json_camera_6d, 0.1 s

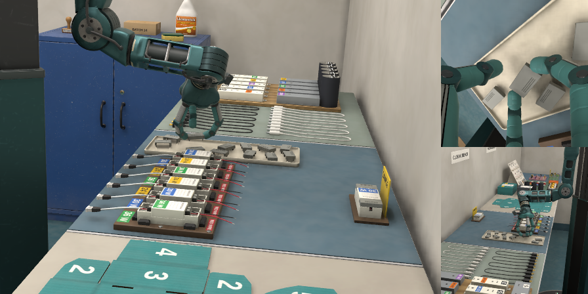R -64 -43 1587, -13 78 61, 22 62 -75, 41, tips 0 -24 151, 26 15 152, -28 16 152. Base. Camera 462, 5 -96 -28
{"arm": {"position": [-0.064, -0.043, 1.587], "rotation": [0.967, -0.035, 0.250, 0.217, 0.623, -0.752], "gripper": 0.041, "thumb": [0.000, -0.024, 0.151], "index": [0.026, 0.015, 0.152], "middle": [-0.028, 0.016, 0.152]}, "base": [0.000, 0.000, 0.000]}

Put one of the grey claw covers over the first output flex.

{"arm": {"position": [-0.066, -0.053, 1.549], "rotation": [0.995, 0.018, 0.096, 0.063, 0.628, -0.776], "gripper": 0.026, "thumb": [0.000, -0.024, 0.151], "index": [0.020, 0.012, 0.150], "middle": [-0.022, 0.012, 0.150]}, "base": [0.000, 0.000, 0.000]}
